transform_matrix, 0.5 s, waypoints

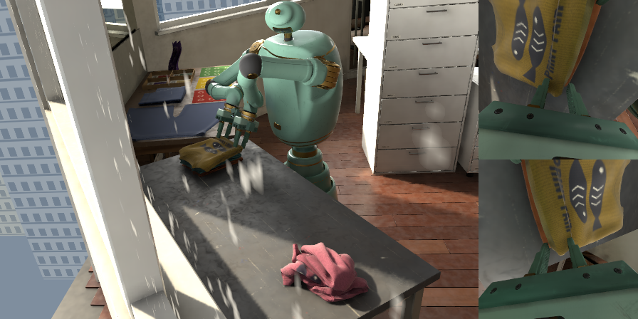R 387 -113 872, 46 6 -89, 88 12 46, 35. L 369 22 873, 45 7 -89, -88 -12 -46, 35. Base. Camera 1098 1512 1676, -39 -80 -47, -88 47 -8
right matrix: -0.135 0.879 0.457 0.387 0.991 0.120 0.061 -0.113 -0.001 0.462 -0.887 0.872; gripper: 0.035
left matrix: 0.137 -0.880 0.455 0.369 -0.991 -0.119 0.068 0.022 -0.006 -0.460 -0.888 0.873; gripper: 0.035
base: 0.000 0.000 0.000

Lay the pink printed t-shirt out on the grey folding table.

right matrix: -0.135 0.887 0.442 0.383 0.991 0.121 0.059 -0.113 -0.001 0.445 -0.895 0.880; gripper: 0.046
left matrix: 0.136 -0.888 0.439 0.364 -0.991 -0.119 0.066 0.022 -0.007 -0.443 -0.896 0.881; gripper: 0.047
